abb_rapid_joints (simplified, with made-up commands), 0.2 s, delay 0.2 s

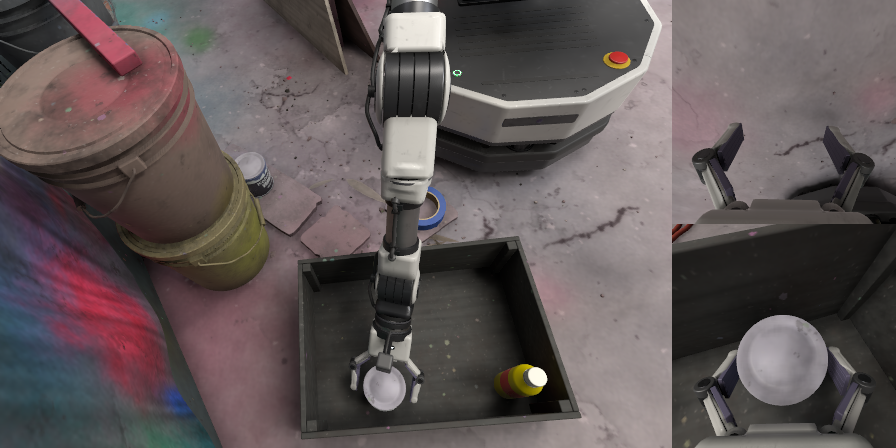R joints 71 4 41 12 20 -6, 763 -327 44, 75 -14 -64, -18 -98 0, 96. L joints 105 0 88 0 -17 0, 563 248 147, 0 0 -100, 0 -100 0, 96. Torso joints 79. Camera 808 -330 793, -47 -11 -87, -2 99 -11
T_ROB_R: MoveAbsJ [71.2,4.4,40.9,11.9,20.1,-6.3], v10, fine, tool0;
T_ROB_R: g_MoveTo 96.0;
T_ROB_L: MoveAbsJ [105.0,0.0,88.1,-0.1,-16.6,0.2], v10, fine, tool0;
T_ROB_L: g_MoveTo 96.0;
Set_torso [78.5];

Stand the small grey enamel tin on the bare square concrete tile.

T_ROB_R: MoveAbsJ [71.0,4.4,40.4,12.0,19.8,-6.4], v10, fine, tool0;
T_ROB_R: g_MoveTo 56.0;
